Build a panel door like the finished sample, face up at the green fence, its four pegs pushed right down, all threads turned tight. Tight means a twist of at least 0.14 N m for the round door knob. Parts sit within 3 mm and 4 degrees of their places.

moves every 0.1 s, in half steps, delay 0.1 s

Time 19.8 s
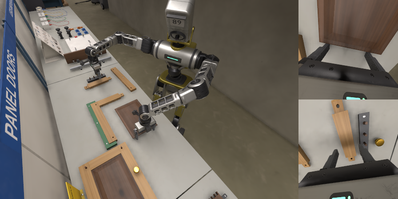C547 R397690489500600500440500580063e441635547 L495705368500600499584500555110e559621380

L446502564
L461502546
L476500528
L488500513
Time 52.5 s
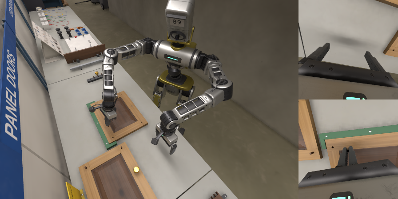C547 R440689370480597484436500576007e444623450 L522682338500600500446500584110e585615372

R528502446
R509500482498498501500
hold
hold
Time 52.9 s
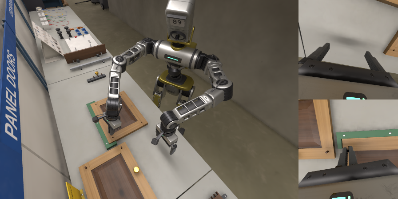C547 R447689358481597483432500573007e456626439 L522682338500600500446500584110e585615372

R501516502
R503532501
R501530502
R500516500
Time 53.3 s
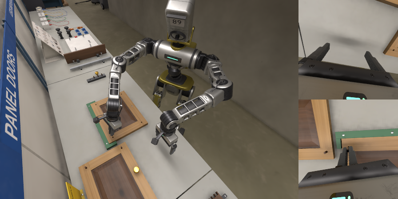C547 R447693358481597482432500573007e456628439 L522681338500600500446500584110e585615372

R500508500
R497508499
R497508499
R500506500
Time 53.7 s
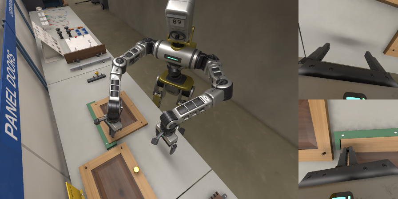C547 R447696358481597482432500573007e456630438 L522682338500600500446500584110e585615372

R500506500
hold
hold
R500516500
R500526500
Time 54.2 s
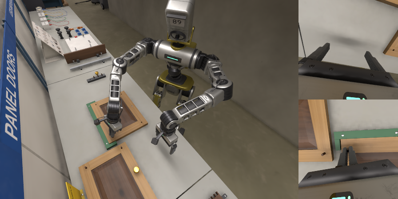C547 R447696358481597482432500573007e456630438 L522681338500600500446500584110e585615372

R499534503
R499540503
R498530501
hold
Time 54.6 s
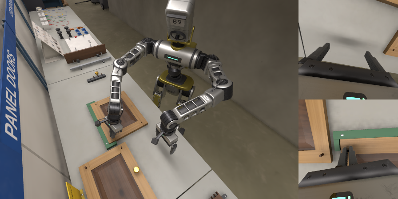C547 R447700358481596482432501573007e457632438 L522681338500600500446500584110e585615372

hold
hold
R499506503
R499500503500500500516
hold
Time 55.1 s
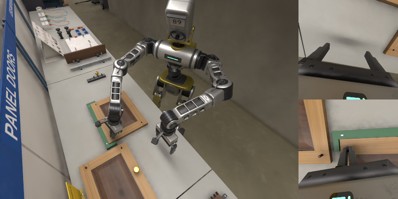C547 R447700358481597482432500573007e456632438 L522682338500600500446500584110e585615372

R498498501
hold
R498492501
R495460510
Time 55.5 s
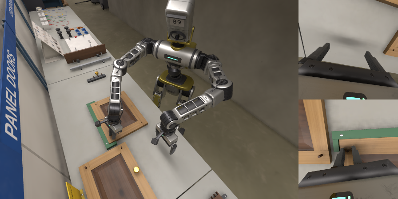C547 R447700358481597482432500573023e456632438 L522681338500600500446500584110e585615372

R490432527502502499500
R478446559503506497500
R467480586503510497500
R460498597505510496500
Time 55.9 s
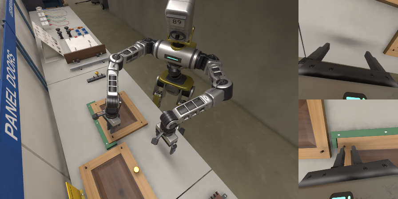C547 R444690364481597483434500575023e448625445 L522681338500600500446500584110e585615372

R462502598504510494500
R463502600502510495500e444484588
R461502601505510496500
R462500598505510496500
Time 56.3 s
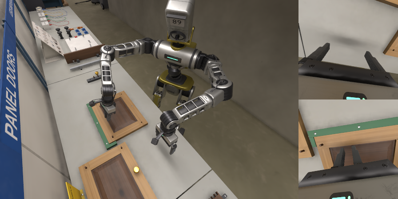C547 R436690386483598486439501580023e434621463 L522682338500600500446500584110e585615372

R462502598504510494500
R462502598504510494500
R462502598503512497500
R462500596503512497500
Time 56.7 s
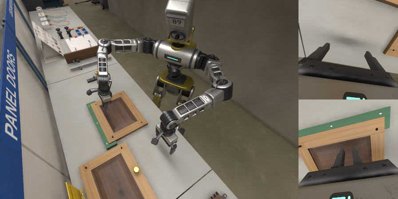C547 R427690408486599490446500584023e426621483 L522682338500600500446500584110e585615372

R462500596504510494500
R462500598504510494500
R462500598502510495503
R462500598503510497500
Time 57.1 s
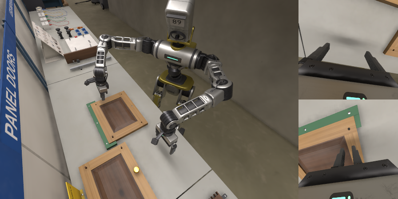C547 R419690429489599493453500588023e424623504 L522682338500600500446500584110e585615372

R462500596503510497500
R462500596502510495500
R462500598502510495500
R464500597502510495500
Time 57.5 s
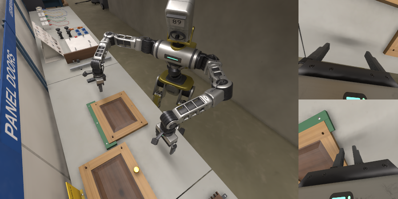C547 R411689451491600496460501592026e428626524 L522682338500600500446500584110e585615372

R464500596502510495500
R462500596502510495500
R462500596503510497500e536520553
R462500598503510497500e532524544
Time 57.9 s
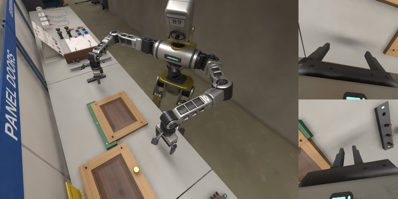C547 R402689472495600497467501594026e435630539 L522682338500600500446500584110e585615372

R464500596502510495500e530518538
R464504596502510495500e528514532
R466510590502510495500e524512526
R475536566501508497500e514508514
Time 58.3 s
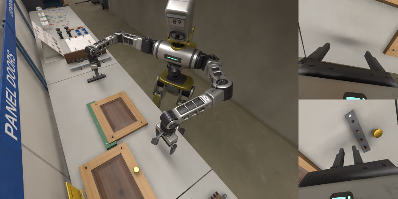C547 R393690496499600499475501597026e444635550 L522681338500600500446500584110e585615372

R485560537502504499500e506504506
R495548515
R499522503
hold
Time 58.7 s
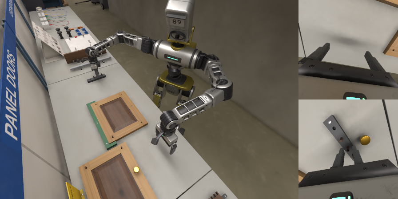C547 R390699504500600500478500597026e444635551 L522681338500600500446500584110e585615372

hold
R499500498500500500475
hold
hold
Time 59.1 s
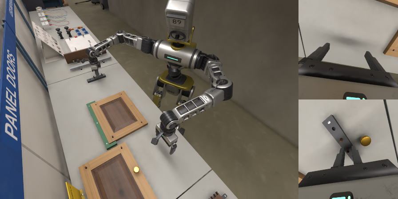C547 R390700503500600500478500597007e444635551 L522681338500600500446500584110e585615372

hold
hold
hold
R502462499
R506428494
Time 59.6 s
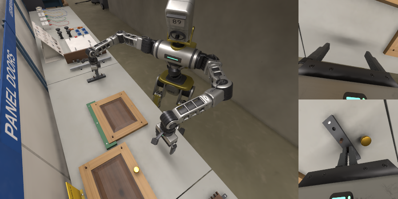C547 R390697503500600500478500598007e445635551 L522682338500600500446500584110e585615372

R527438467
R549464440
R563484425e490502489
R569496418
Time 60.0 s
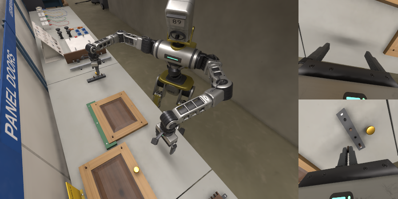C547 R398687494500600500478500598007e444634551 L522682338500600500446500584110e585615372

R570502416
R571504418
R569502418
R568502417
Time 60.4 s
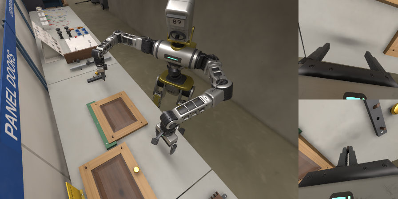C547 R413687476500600500478500597007e439632545 L522681338500600500446500584110e585615372

R570502416
R568502417
R569502418
R569502418e470474415
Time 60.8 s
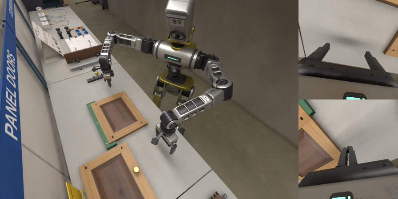C547 R429688458500600500478500597007e431628532 L522681338500600500446500584110e585615372

R568502417
R568500417
R569502418
R568502417e496480391
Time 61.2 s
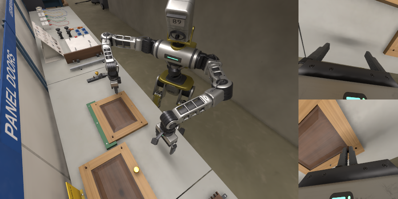C547 R444688440500600500478499597007e425623511 L522682338500600500446500584110e585615372

R568502417e505480388
R568500417 L500500500
R571502418
R571502418
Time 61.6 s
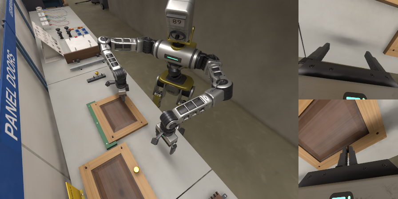C547 R461689419500600501478499598007e427619480 L522682338500600500446500584110e585615372

R568502417
R568502417
R569502418e554498407
R569502418
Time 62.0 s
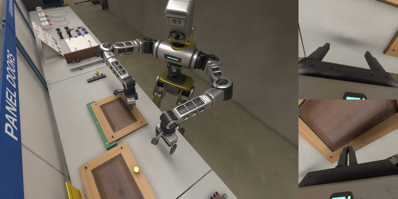C547 R477690401500600501478499598007e437619458 L522682338500600500446500584110e585615372

R568500417
R564500424
R541500454
R512502485
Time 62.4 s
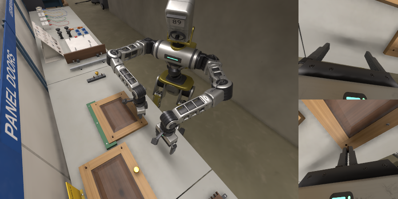C547 R490690386500600501478499598007e450621444 L522682338500600500446500584110e585615372

hold
hold
hold
hold
R500516500
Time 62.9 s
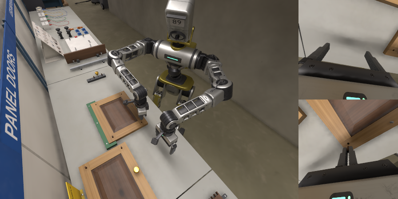C547 R490690385500600500478500598007e450621444 L522682338500600500446500584110e585615372

R502532499
R502530499
R500516500
R498508501
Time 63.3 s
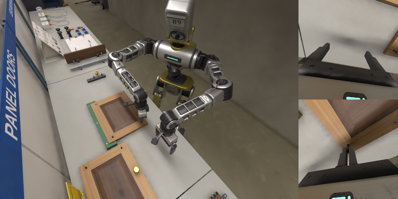C547 R490695385500600500478500598007e450623443 L522682338500600500446500584110e585615372

R498508501
R498508501
R500508500
hold
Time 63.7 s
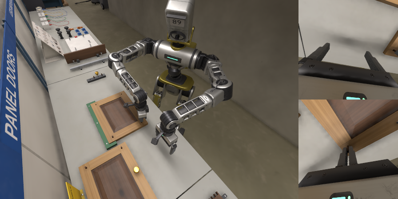C547 R490696385500600500478500597007e450624443 L522682338500600500446500584110e585615372

hold
R500516500
R500526500
R500534500
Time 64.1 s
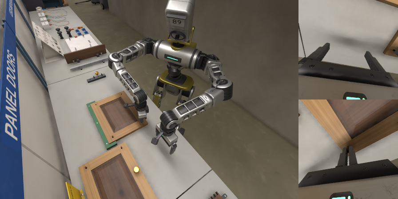C547 R490697385500600500478500598007e450625443 L522681338500600500446500584110e585615372

R498536501
R499526503
hold
hold
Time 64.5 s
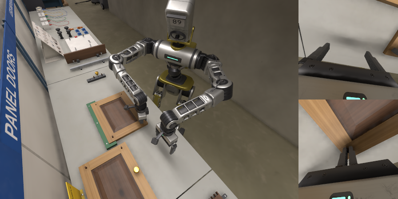C547 R490701385500600499478501598007e450627443 L522681338500600500446500584110e585615372

R500506500
R500500500500500500516
hold
R501498502
hold
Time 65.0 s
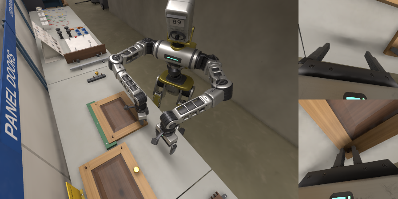C547 R490701385500600499478501598023e450627443 L522682338500600500446500584110e585615372

R498492501
R490460508
R479432520
R458446544500502500500
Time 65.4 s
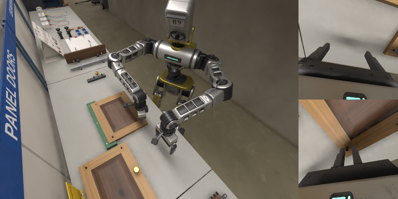C547 R488695387500600499478501598023e449625444 L522682338500600500446500584110e585615372

R439480566502504499500e444478564
R429498576e442486576
R429500576500504500500
R429500576
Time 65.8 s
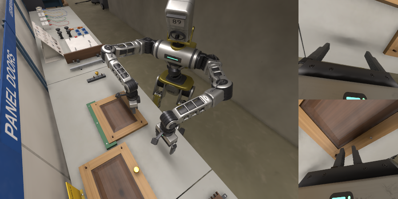C547 R475690401500600499480501598023e437619458 L522682338500600500446500584110e585615372

R429500576503502501500
R429500576503504501500
R429500576
R427500577500504500500
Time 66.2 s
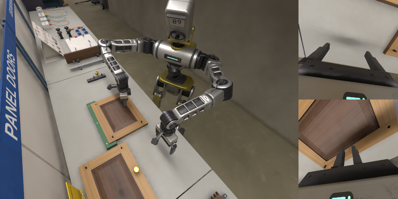C547 R459690418500600500483500599023e428620478 L522682338500600500446500584110e585615372

R429500576e487502600
R429500576502502499500
R430498573502504499500
R429500576
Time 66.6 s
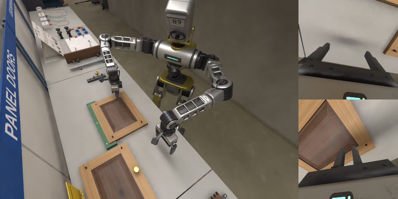C547 R443690435501600500485501599023e424621501 L522682338500600500446500584110e585615372

R429500576501504502503
R429500576501504502500
R429500576
R429500574500504500500
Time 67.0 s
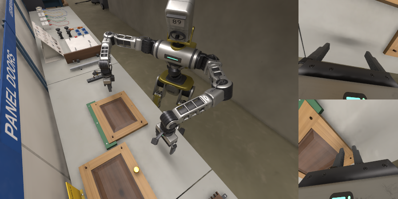C547 R428690451500600499488501599026e427625521 L522682338500600500446500584110e585615372

R429500574
R429500576503504501500
R429498576503504501500
R429498576500504500500
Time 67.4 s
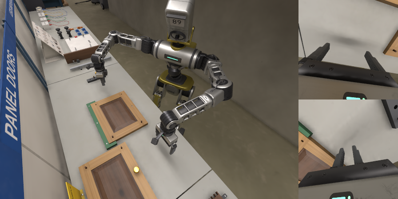C547 R412690468500600500490500600026e433629536 L522682338500600500446500584110e585615372

R429500576500504500500e524516532
R429500576e517516524
R429500574501502502500e512508517
R429502576501504502500e508506510
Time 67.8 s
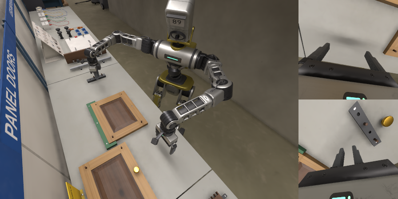C547 R396689485501600499493501600026e438632543 L522682338500600500446500584110e585615372

R434508570501504502500
R452536551
R474560528
R489550510
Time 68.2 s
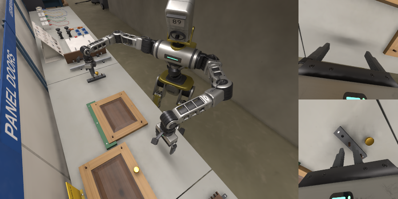C547 R383697499500600500495500600026e439632544 L522682338500600500446500584110e585615372

R496524501
R501506497500500500500
hold
R500500500
R500500500500500500475
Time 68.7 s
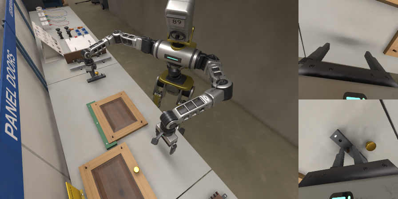C547 R383700499500600500495500600026e438632544 L522682338500600500446500584110e585615372

hold
hold
hold
hold
